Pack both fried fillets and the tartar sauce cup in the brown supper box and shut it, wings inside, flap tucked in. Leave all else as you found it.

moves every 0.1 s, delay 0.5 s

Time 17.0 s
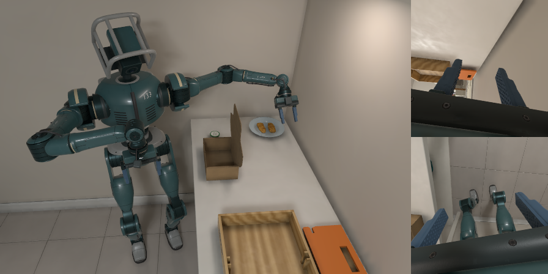C537 R441692442500600500407500464110e367647433 L609708555514579441599489508056e528661604

L494523548519502503500e504499497
L495519547518502504500
L495516545518502504500
L496511537515502503500
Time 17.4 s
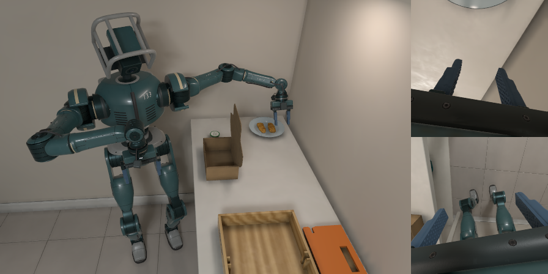C537 R441692442500600500407500464110e367647433 L606723574508593465600493503056e529658604

L498506528511502502500
L499502515506501501500
hold
hold
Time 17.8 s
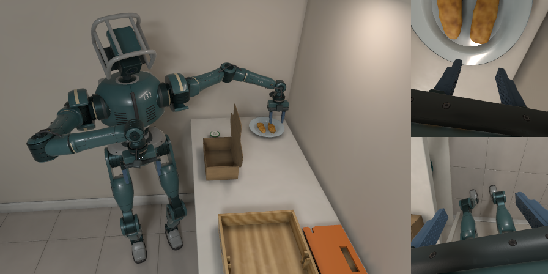C537 R441692442500600500407500464110e367647433 L604732595502600492600498499056e531657601

L500500500
L500501500
L500505501
L500511502
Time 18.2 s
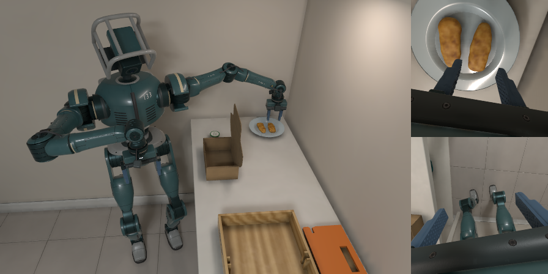C537 R441692442500600500407500464110e367647433 L604734603500600502600500497056e532657600

L500519503500499500500
L500524504
L500524504500499500500
L500521503
L500517501
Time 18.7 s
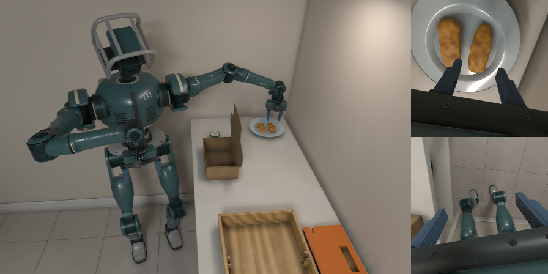C537 R441692442500600500407500464110e367647433 L604735603500600502600500497056e532657600

L500514501
L500510500
L501506500
L500506500500500501477
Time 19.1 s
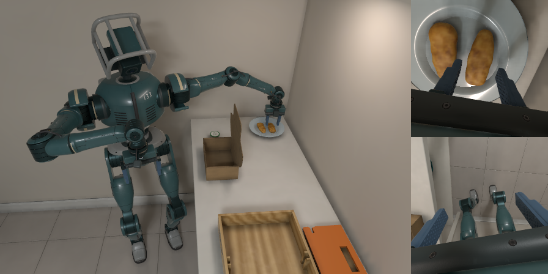C537 R441692442500600500407500464110e367647433 L604745605500600502600500499056e534661597

L500506500
hold
hold
hold
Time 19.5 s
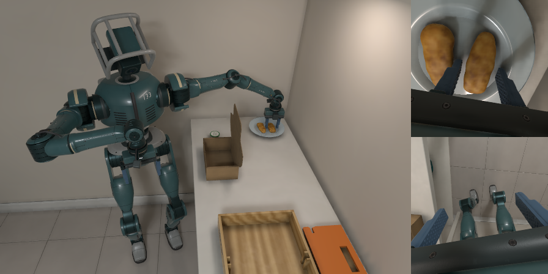C537 R441692442500600500407500464110e367647433 L604750605501600502600499499055e536664595

hold
hold
hold
L498490500
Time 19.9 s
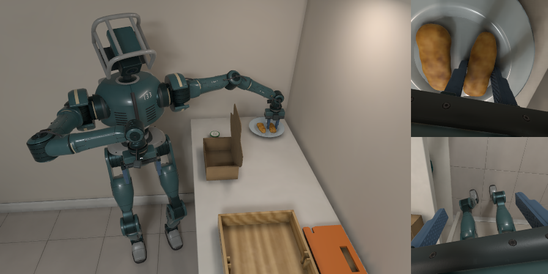C537 R441692442500600500407500464110e367647433 L604751605501600502600499499034e536665594

L498477499e493488512
L497464496500504500500e488482519
Re500499500 L496457491499509499500e484479520
L494453487499511499500e481477520
L492452484500512499500e481479518
L490450482500513499500
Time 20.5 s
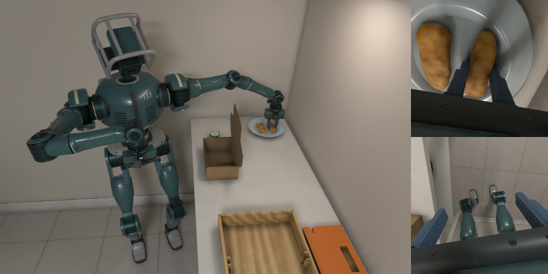C537 R441692442500600500407500464110e367647433 L604749605500600502600500499034e536664594

L488451480499514499500
L487452478499514500500
L487453478499513500500
L486455476499513500500
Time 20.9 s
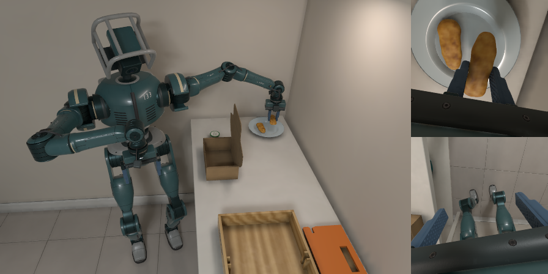C537 R441692442500600500407500464110e367647433 L601729600502600501599499486033e527653605

L484457475500513500500e490490505
L483458474500513499500
L482458473499513499500
L480462471500513500500
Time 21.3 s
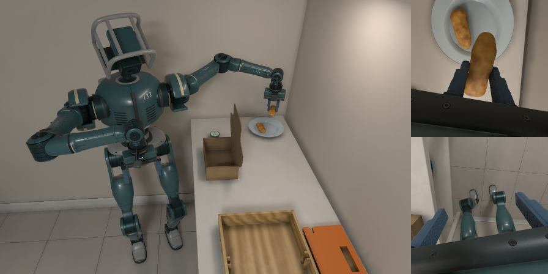C537 R441692442500600500407500464110e367647433 L597710593504600501595497468033e522646609

L480466469500513501500
L483475473500510501500
L487484480500507500500
L492492489500504500500
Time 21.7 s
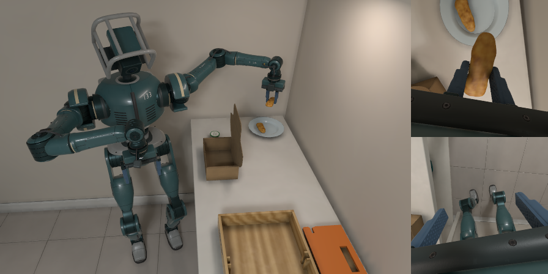C537 R441692442500600500407500464110e367647433 L590690583505600500587495450033e518640611

L497497496
hold
hold
hold
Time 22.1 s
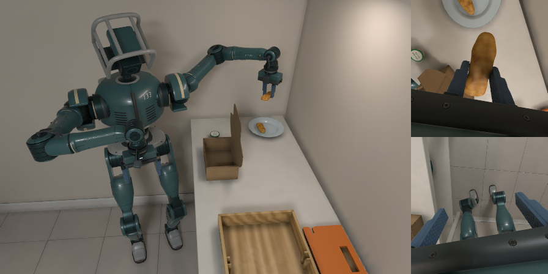C537 R441692442500600500407500464110e367647433 L582675570506600499576495435033e516636610

B499497500
B498493500
B496487500
B494481500
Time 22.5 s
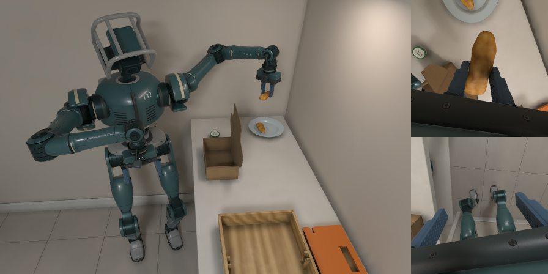C537 R441692442500600500407500464110e367647433 L579673568506600499574495433033e516635610

B492475500
B490471500
B489468500
B489467500
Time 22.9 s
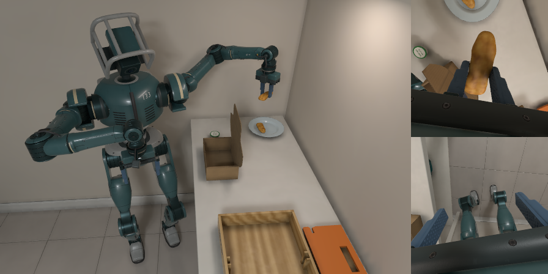C537 R438692442500600500407500464110e364647433 L577674567505600499574495433033e514635610

B489466500
B489465500
B489466500
B490469500
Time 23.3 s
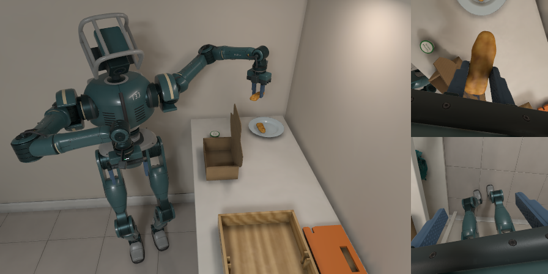C537 R425692441500600500407500464110e351647433 L564673567506600499574495433033e501635609

B491472500
B493476500
B494481500
B495486500
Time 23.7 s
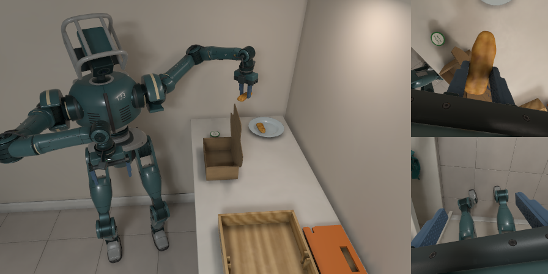C537 R411692440500600500407500464110e339647432 L550673566506600499574495433033e489635608

B497492501
hold
hold
hold
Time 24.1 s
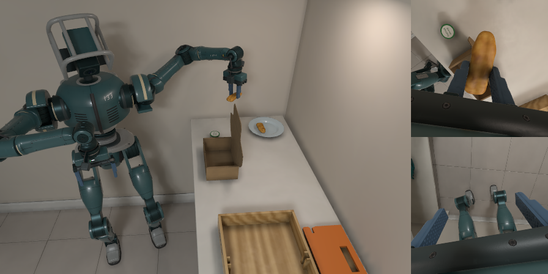C537 R398692439500600500407500464110e324647431 L536673565506600499574495433033e473635607

hold
hold
hold
hold
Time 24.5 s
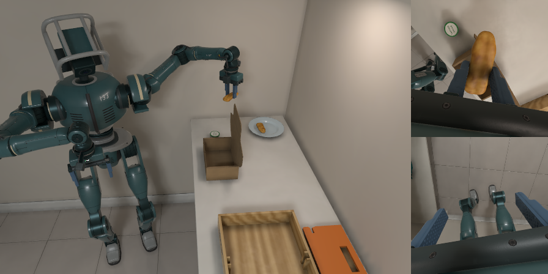C537 R396692439500600500407500464110e322647431 L534673565506600499574495433033e471635608

L493495489500504500500
L485491476500507500500e499491497
L478494466501510500500e499485494
L476502461501512500500
L477513460500512501500
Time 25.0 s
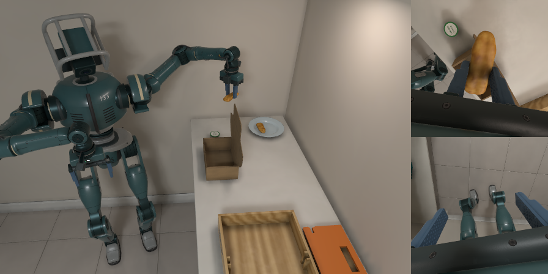C537 R396692439500600500407500464110e322647431 L534673565506600499574495433033e471635608

L481523462500512501500
L485531465500513501500
L488535468500513501500
L491539471500512501500
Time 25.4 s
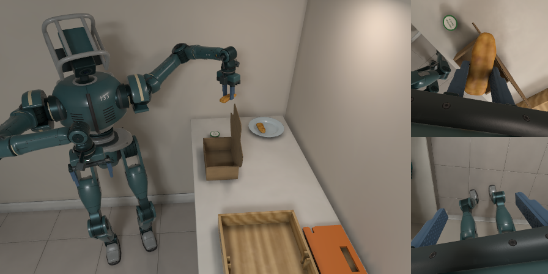C537 R396692439500600500407500464110e322647431 L528671556506600499567496426033e471632606

L494541473500512500500
L497542474500512500500
L499542476501512501500
L502543477501513501500
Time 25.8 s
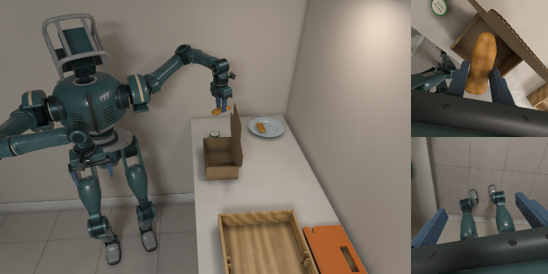C537 R396692439500600500407500464110e322647431 L520680540505600499552497415033e476634602

L504543477500513501500
L506542478500512501500
L507539480500511501500
L507530483500509501500
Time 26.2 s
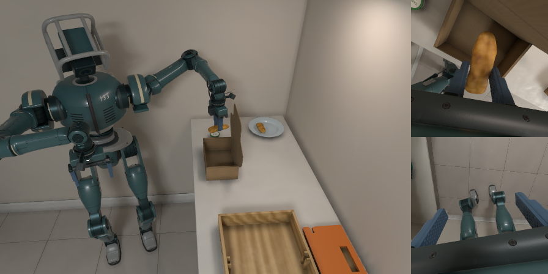C537 R396692439500600500407500464110e322647431 L517700526504600499533498406033e486640594

L505521488500506500500
L503510494
L501503499500501500500
hold
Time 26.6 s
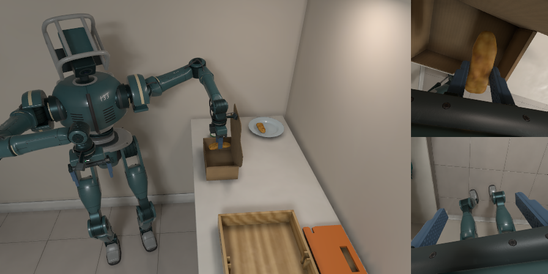C537 R396692439500600500407500464110e322647431 L518717517503600500517500401033e493646586

hold
L499508500
L499518501
L499528501
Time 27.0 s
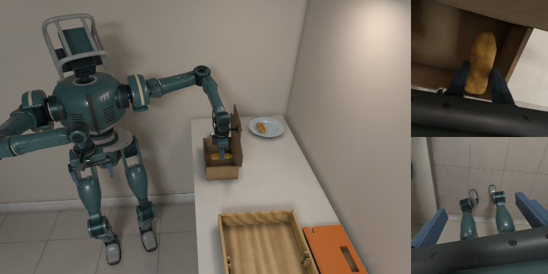C537 R396692439500600500407500464110e322647431 L520727511502600500507500400033e497652580

L499535501
L499536500
L500533501
L500527501
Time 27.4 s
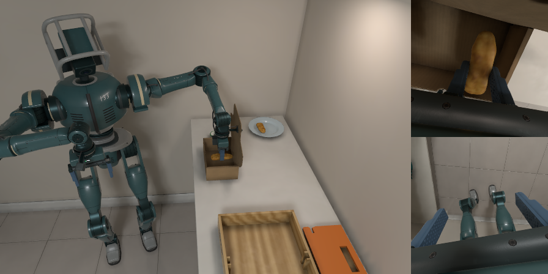C537 R396692439500600500407500464110e322647431 L520728511502600500507500400033e497653580

L500519500
L500511500
L500507500500500500517
hold
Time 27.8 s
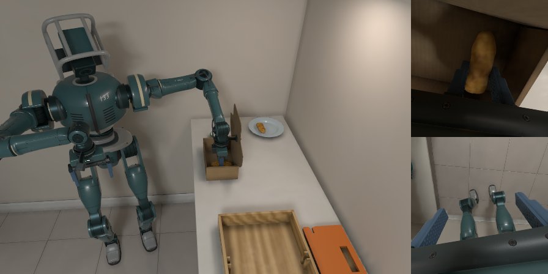C537 R396692439500600500407500464110e322647431 L520744512502600500507500400033e499658576

L500505500500500500500
hold
hold
hold
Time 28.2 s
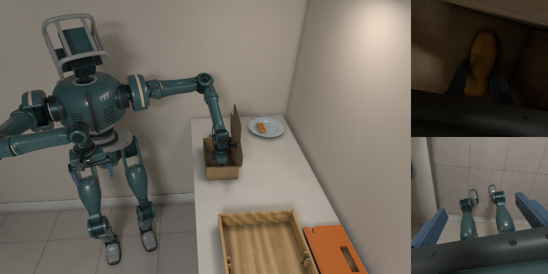C537 R396692439500600500407500464110e322647431 L520751512502600500507500400034e499660574

L500494499
L500481499
L500467499
L499458500500500500506
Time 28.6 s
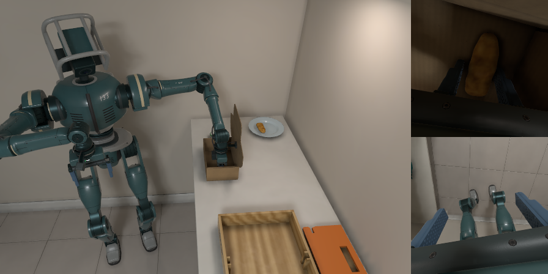C537 R396692439500600500407500464110e322647431 L520751512502600500507499400049e499660575

L500452500500499500500
L500450500500497500500
L501449502499493500500e492489515
L502449504497488500500e491489515
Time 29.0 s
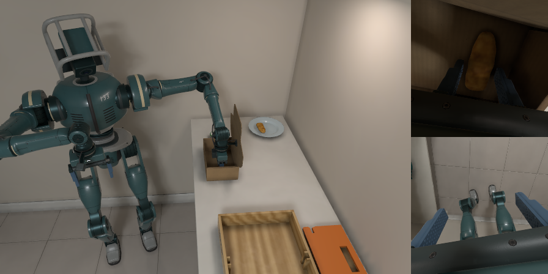C537 R396692439500600500407500464110e322647431 L520745512502600500507500400050e499658576

L503449507497486500500e490489516
L503450510497486500500
L503451513497486500500
L504452515497486500500
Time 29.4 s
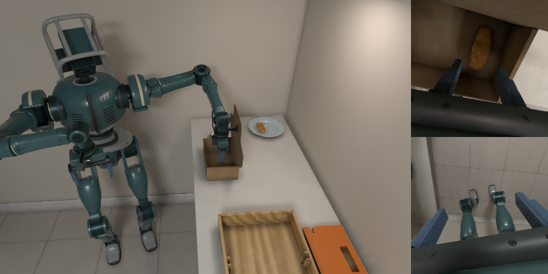C537 R396692439500600500407500464110e322647431 L520724512503600499510499401056e496651581

L505453517498486500500
L505454520498487500500
L506456523498487500500e490493511
L507458527498486501500e490495511
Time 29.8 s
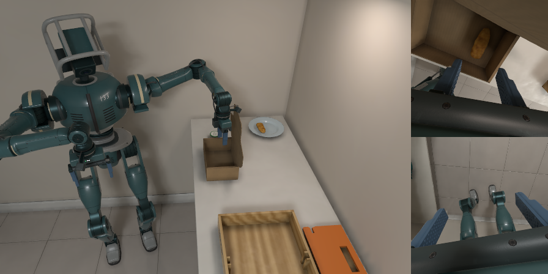C537 R396692439500600500407500464110e322647431 L521699517503600494533493406056e491645589

L508464532498486501500e484487514
L507472534498488501500e480480514
L506482529499491501500
L505492522499493501500
